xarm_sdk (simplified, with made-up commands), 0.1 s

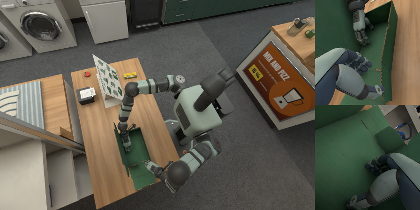R 490 -26 14, 5 1 -100, 7 100 2, 71, tips 13 -4 104, 18 79 106, 4 80 105, -11 81 102. L 369 181 109, -15 -11 -98, -69 72 3, 43, tips 13 -11 105, 18 -67 105, 3 -67 105, -11 -68 102. Base. Camera 452 197 1197, -23 -35 -91, -93 36 9
right.set_servo_cartesian([489.8, -26.5, 14.0, 179.1, 2.8, 176.1])
right.set_gripper_position(747)
right.move_thumb(13.1, -4.0, 104.4)
right.move_index(18.1, 78.8, 105.7)
right.move_middle(3.8, 80.1, 104.9)
right.move_ring(-10.6, 81.4, 102.2)
left.set_servo_cartesian([369.2, 180.6, 109.1, 178.3, -10.4, -135.9])
left.set_gripper_position(457)
left.move_thumb(12.9, -11.1, 104.6)
left.move_index(17.5, -66.8, 105.4)
left.move_middle(3.0, -67.2, 105.4)
left.move_ring(-10.8, -67.8, 102.4)
base.move(0.0, 0.0, 0.0)

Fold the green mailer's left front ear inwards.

right.set_servo_cartesian([488.0, -30.1, -1.6, 180.5, 2.6, 176.0])
right.set_gripper_position(730)
right.move_thumb(12.8, -1.1, 104.6)
right.move_index(17.9, 80.3, 105.6)
right.move_middle(3.7, 79.8, 105.4)
right.move_ring(-10.5, 80.7, 102.3)
left.set_servo_cartesian([372.2, 181.7, 85.9, 180.1, -8.0, -134.1])
left.set_gripper_position(453)
left.move_thumb(13.0, -11.1, 104.6)
left.move_index(17.5, -66.9, 105.4)
left.move_middle(3.0, -67.3, 105.4)
left.move_ring(-10.8, -68.0, 102.4)
